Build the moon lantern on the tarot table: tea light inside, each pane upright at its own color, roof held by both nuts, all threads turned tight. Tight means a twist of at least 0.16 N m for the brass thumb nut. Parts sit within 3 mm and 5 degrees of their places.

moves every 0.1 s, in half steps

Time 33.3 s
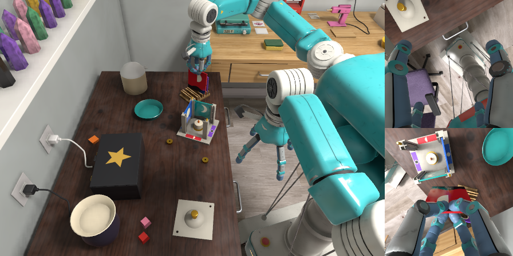C547 R505635443495600503476496597003t500491622i509500622m500508622r492500622e561593490 L548632352500600500470500595126t500573623i573500623m500427623r427500623e567591283

R498474401501482502500
R499480402501482502500
R499490409501484504500
R501514431501486504500
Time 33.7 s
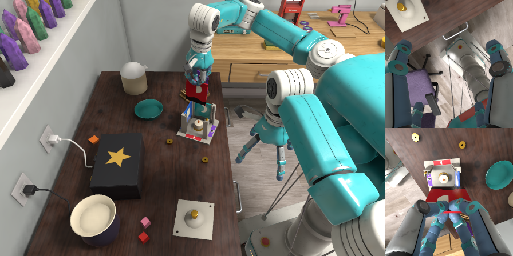C547 R504631422493600503463495593003t500491622i509500622m500508622r492500622e546598479 L548632352500600500470500595126t500573623i573500623m500427623r427500623e567591283

R502534458501486502500
R503540480
R500534494
R502520499
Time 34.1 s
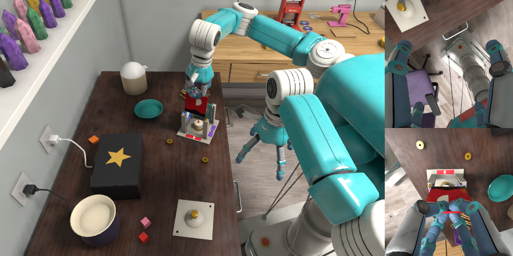C547 R504639416492600503458494590003t500491622i509500622m500508622r492500622e543602476 L548632352500600500470500595126t500573623i573500623m500427623r427500623e567591283

hold
hold
hold
hold
R502502499499498504500
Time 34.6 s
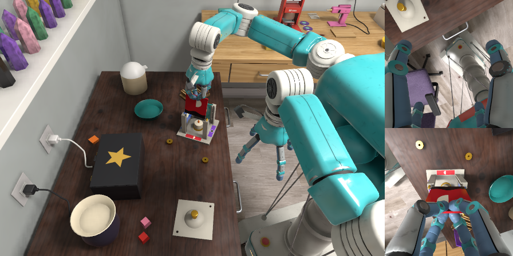C547 R504640416492600503458494590003t500491622i509500622m500508622r492500622e543602477 L548632352500600501470500595126t500573623i573500623m500427623r427500623e567591283

R502506499500498506500
R502508501501498504500
R502506501
R506504498
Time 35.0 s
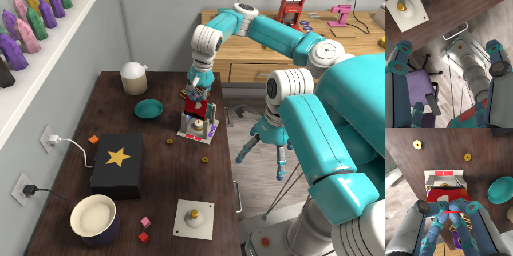C547 R505642416489599503457493590003t500491622i509500622m500508622r492500622e544602477 L548632352500600501470500595126t500573623i573500623m500427623r427500623e567591283

R510504497
R508504498
R502506501499500498500
R501508502
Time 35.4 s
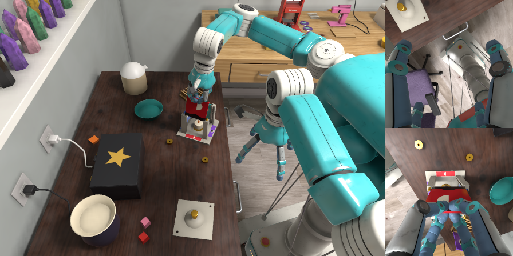C547 R505644415490599503457493590003t500491622i509500622m500508622r492500622e544603478 L548632352500600501470500595126t500573623i573500623m500427623r427500623e567591283

hold
hold
Rm499482488
hold
R500500500499500498500
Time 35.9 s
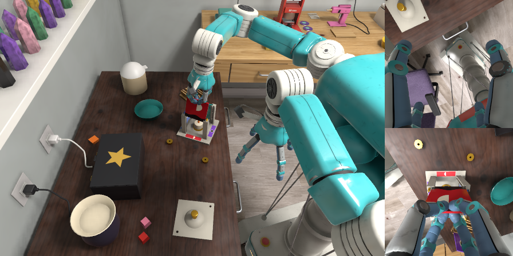C547 R505645415490599503457493590003t500491622i509500622m500508622r492500622e544603478 L548632352500600501470500595126t500573623i573500623m500427623r427500623e567591283

R494510502496500493500
R489524505495500489500
R489542505497500490500
R495558504498500494500
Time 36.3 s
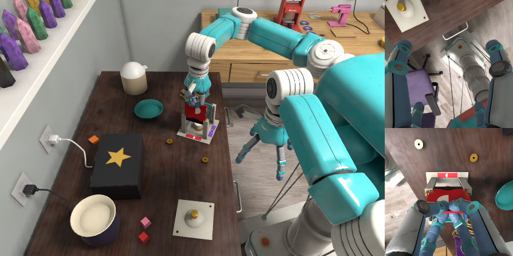C547 R504650416497600500456498590003t500491622i509500622m500508622r492500622e544606477 L548632352500600501470500595126t500573623i573500623m500427623r427500623e567591283

R499564502
R500560500
R502548499
R502536499
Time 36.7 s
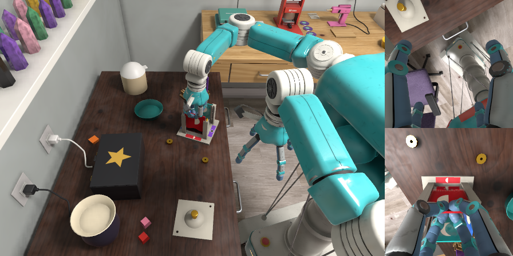C547 R503663416498600500456499590003t500491622i509500622m500508622r492500622e544612478 L548632352500600501470500595126t500573623i573500623m500427623r427500623e567591283

R502522501
R501510502
hold
hold
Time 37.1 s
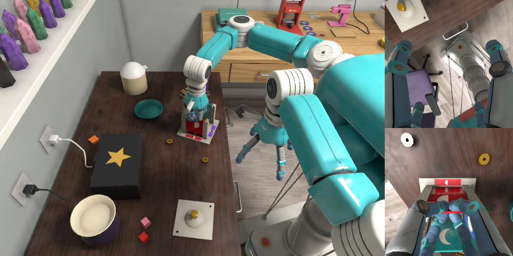C547 R503667416497600500456499590003t500491622i509500622m500508622r492500622e544613478 L548632352500600501470500595126t500573623i573500623m500427623r427500623e567591283

R502498499i484501490m499482488r516501490
Rt500505498i492500496m500491495r508500496
Rt500499500i501500500m500501500r500500501
Rt500498500i501500500m500502500r498500500
Rt500497500i502500500m500502500r497500500
Rt500497499i503500499m500503499r496500499
Rt500494500i506500500m500507500r493500500
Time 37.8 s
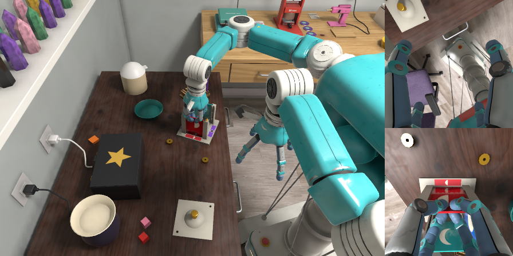C547 R503667416497600500456499590010t500488622i512500623m500510622r490500622e544613478 L548632352500600501470500595126t500573623i573500623m500427623r427500623e567591283

Rt500493500i507500500m500509500r492500500
Rt500496501m500506501r494500501
Rt500499501i503500501r497500501
Lt500499500i499500500m500501500r501500500
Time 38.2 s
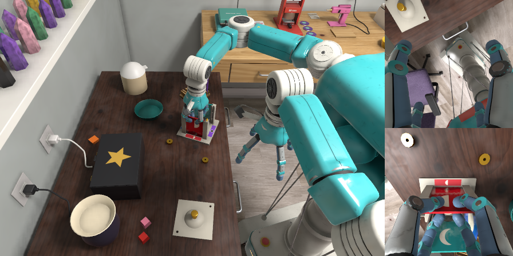C547 R503667416497600500456499590023t500482623i518500623m500518623r482500623e544613478 L548632352500600501470500595126t500573623i573500623m500427623r427500623e567591283

R502488499 L500492494t500491500i491500500m500509500r509500500e503488495
R502474499t500499500m500501500r499500500 L499484484t500488500i488500500m500512500r512500500e508472485
R502454506500504500500 L500478477t500489500i489500500m500511500r511500500e509474481
R503436516500508500500 L500478477t500492500i489500500m500511500r511500500e508482479
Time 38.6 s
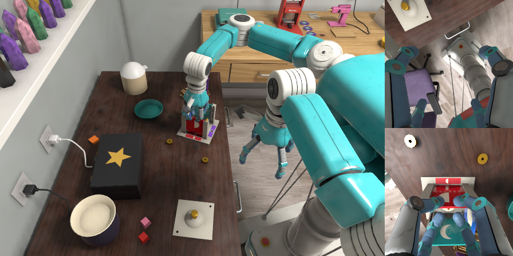C547 R503663416498600500457499590024t500482623i518500624m500518623r482500623e544611478 L547630349500600500470500595109t500561623i561500623m500439623r439500623e568587280

R505440538500514500500 L499482484t500494500i489500500m500511500r511500500
R510464564499518498500 L502490491498500501500t500495500i489500500m500511500r511500500
R512486586499520498500 Lt500495500i489500500m500511500r511500500
R513500596500520500500 Lt500494500i489500500m500511500r511500500
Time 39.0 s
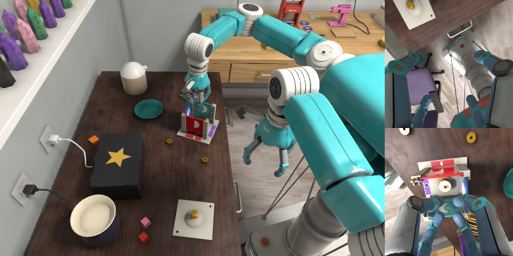C547 R505654429498600500469500595024t500481623i518500624m500519623r481500623e552604485 L547628346500600500470500595090t500554624i549500623m500451623r451500623e569586278

R512506601500520500500 Lt500492500i489500500m500511500r511500500
R513508602499520498500 Lt500491500i488500500m500512500r512500500
R511508603499520498500 Lt500491500i489500500m500511500r511500500
R513508602500520500500 Lt500491500i494500500m500506500r506500500
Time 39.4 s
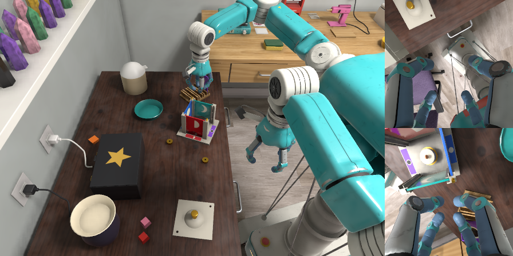C547 R507657450499600500483500599024t500481623i518500624m500519623r481500623e566595493 L547628346500600500470500595066t500544624i536500624m500464624r464500624e569586279

R513508602500522500500 Lt500488500i496500500m500504500r504500500
R513508602500522500500 Lt500495499i491500498m500509498r509500498
R511508601499520498500 Lt500485495i476500491m500524491r524500491
R511506595499516498500 Lt500496499i496500499m500504499r504500499
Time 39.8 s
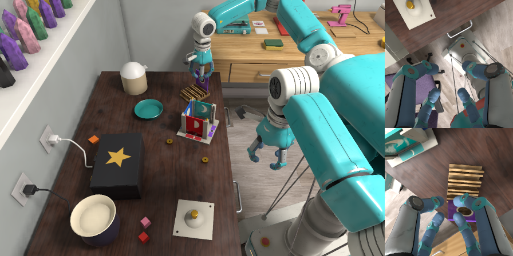C547 R509659473500600499499501600024t500481623i518500624m500519623r481500623e576586496 L547628346500600500470500595044t500533622i524500621m500476621r476500621e569586279

R510504576500512500500 Lt500499501i507500502m500493502r493500502
R507502554 Li513500504m500487504r487500504
R504502530502502499500
hold
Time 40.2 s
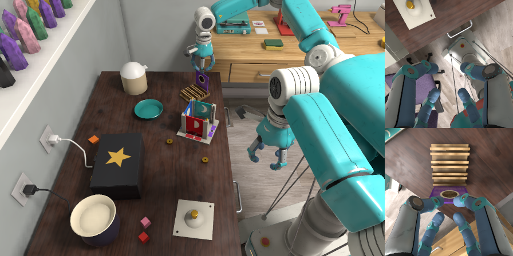C547 R511660485500600499505501600024t500481623i518500624m500519623r481500623e579583495 L547628346500600500470500595048t500531623i530500623m500470623r470500623e569586279

hold
R502496499
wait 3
L502496501
hold
hold
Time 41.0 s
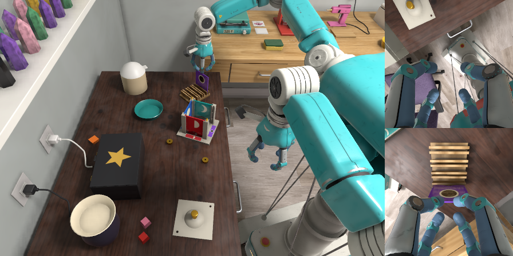C547 R511660485500600500505500600024t500481623i518500624m500519623r481500623e579583495 L547628347500600500470500595050t500532623i531500623m500469623r469500623e569586279

R500500500
R500508500
R502518499
R502526499498502501500
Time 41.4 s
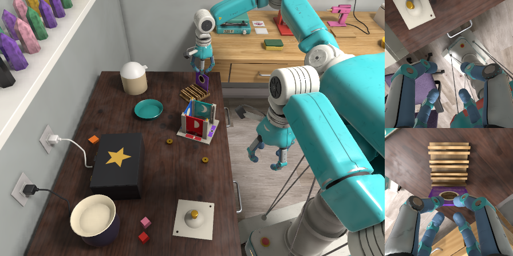C547 R511663485500600500505500600024t500481623i518500624m500519623r481500623e578584496 L547628347500600500470500595050t500532623i531500623m500469623r469500623e569586279

R500528500t500504500i495500500m500496500r504500500
R501520502500500500500i494500500m500495500r505500500
R501508502t500505500i494500499r505500500
Rt500505500i494500499m500495500r505500500
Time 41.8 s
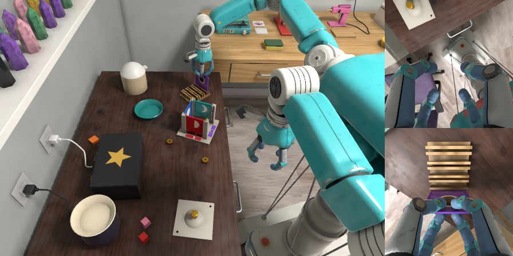C547 R511667485500600499505501600015t500486623i513500623m500515623r486500623e577586496 L547628347500600500470500595050t500532623i531500623m500469623r469500623e569586279

R502498499t500505500i494500500m500495500r505500500
Rt500505500i495500500m500495500r505500500
Rt500505500i495500500m500495500r506500500
Rt500502500i498500499m500499499r502500499
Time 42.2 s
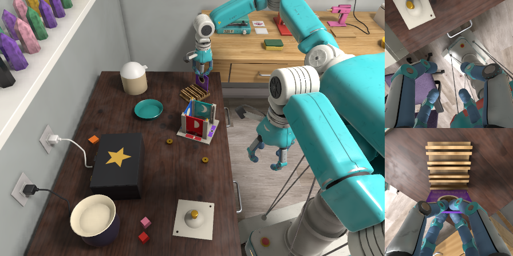C547 R511667485500600499505501600007t500491624i509500624m500511624r489500624e577586496 L547628346500600500470500595050t500532623i531500623m500469623r469500623e569586279

Rt500505497i491500495m500491495r509500495
R502496499t500509494i484500490m500484490r516500490
R502480499t500513491i479500486m500480487r520500487
R502460499500502500500t500512492i480500487m500482488
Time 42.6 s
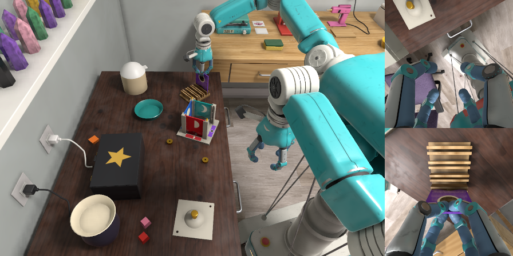C547 R511665485500600499506501600004t500492622i508500623m500509622r491500623e578585496 L547628347500600500470500595050t500532623i531500623m500469623r469500623e569586279

R503432495500512500500i481500488m500482489
R503410482498524501500t500511493r518500489
R507404452498542499500
R512414419495556497500
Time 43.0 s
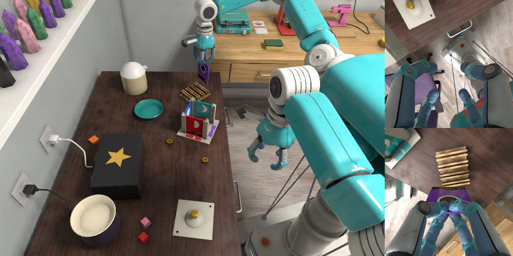C547 R512647478501600498529502596004t500492622i507500623m500509622r491500622e581580495 L547628347500600500470500595050t500532623i531500623m500469623r469500623e569586279

R515438394495560497500
R516460377495558497500
R517472370495558497500
R516476368496558499500
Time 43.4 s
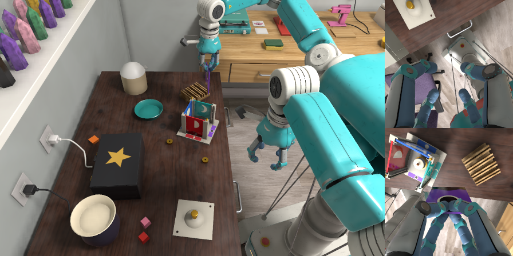C547 R515638451501600494566504575003t500492622i507500623m500509622r491500622e577584495 L547628347500600500470500595050t500532623i531500623m500469623r469500623e569586279

R517476370494556502500e434550488
R516478377494554502500e429540477
R513488401496546499500e434534473
R511506430496534499500
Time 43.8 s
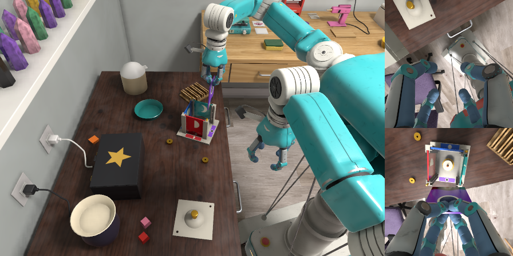C547 R517636427498600492587506548003t500492622i507500623m500509622r491500622e562593491 L547628346500600500470500595050t500532623i531500623m500469623r469500623e569586279

R506520463498520501500
R504526486498510501500
R501518498
R501506502
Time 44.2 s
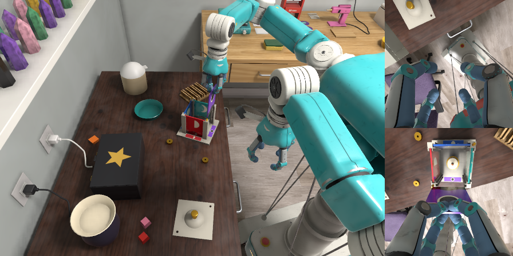C547 R518640424497600491590507542003t500492622i507500623m500509622r491500622e559596489 L547628347500600500470500595050t500532623i531500623m500469623r469500623e569586279

hold
hold
hold
R502502501
R502506501502498501500
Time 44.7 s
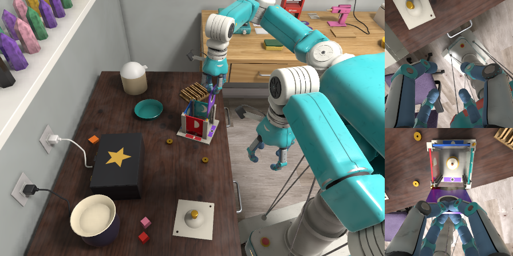C547 R518641424497600491590507542003t500492622i507500623m500509622r491500622e559596490 L547628346500600500470500595050t500532623i531500623m500469623r469500623e569586279

R502508501
R502508501
R503506503
R504504507m501483490
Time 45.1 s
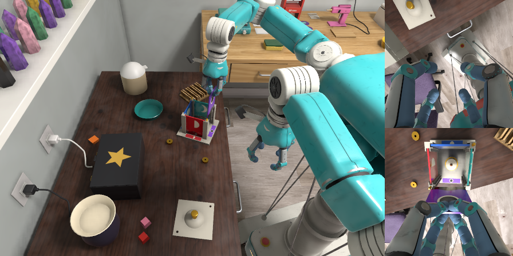C547 R518643425496600492590507543003t500492622i507500623m500509622r491500622e560596490 L547628347500600500470500595050t500532623i531500623m500469623r469500623e569586279

R504504507
R503506503
R499508498502500499500
hold
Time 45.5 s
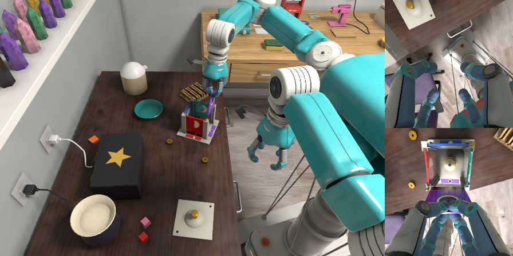C547 R518645425497600493590506543004t500492622i507500623m500509622r491500622e560597490 L547628347500600500470500595050t500532623i531500623m500469623r469500623e569586279

hold
hold
R501508496506500498500
R499524488512502497500
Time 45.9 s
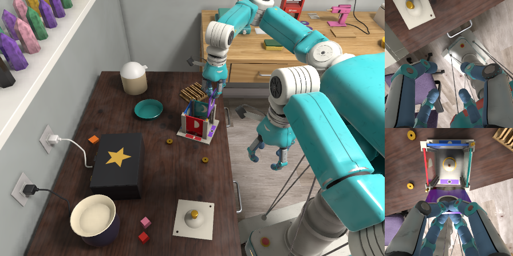C547 R518646424497600496590504543004t500492622i507500623m500509622r491500622e558598489 L548628347500600500470500595050t500532623i531500623m500469623r469500623e569586279

R497544488511500495500
R498558492507500496500
R501562498
R502560499
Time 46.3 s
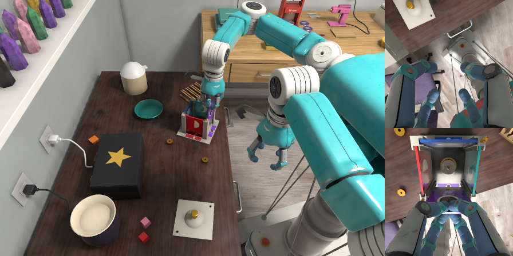C547 R518659423500600500590500543003t500492622i507500623m500509622r491500622e553605487 L547628347500600500470500595050t500532623i531500623m500469623r469500623e569586279

R502552499
R502538499
R502524499
R502512501
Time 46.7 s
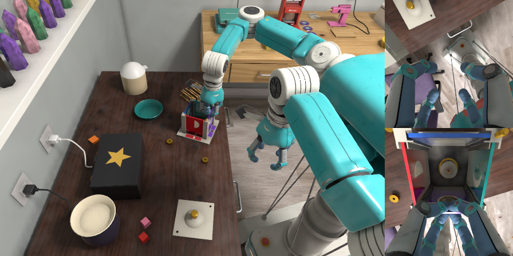C547 R518667423500600500590500543003t500492622i507500623m500509622r491500622e553609487 L547628346500600500470500595050t500532623i531500623m500469623r469500623e569586279

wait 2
Rt500508495i485500491m501487493r514500492
Rt500503499i495500498m500495498r505500498
Rt500499500i501500500m500501500r499500500
Rt500498500i502500500m500502500r498500500
Rt500497499i503500499m500503499r497500499
Rt500496500i504500500m500504500r496500500
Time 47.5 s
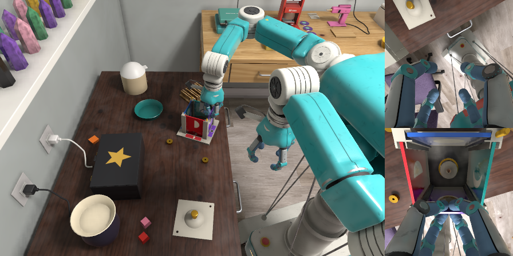C547 R518667423500600500590500543008t500490622i510500623m500511623r489500623e553609487 L547628346500600500470500595050t500532623i531500623m500469623r469500623e569586279

Rt500492500i509500500m500507500r493500500
Rt500494501i510500501m500507501r493500501
Ri506500501m500504501r496500501
Ri502500500
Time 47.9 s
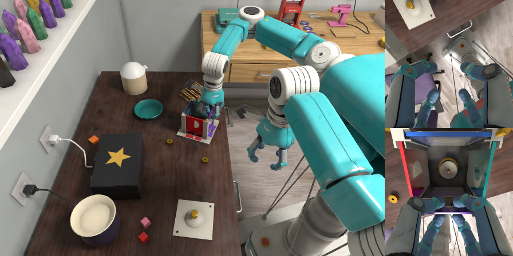C547 R518667423500600500590500543022t500483623i518500623m500518623r482500623e553609487 L547628346500600500470500595050t500532623i531500623m500469623r469500623e569586279

R500494500
R500482500i499500500
R502464499t500496500i503500500m500503500r497500500
R502440493500504500500
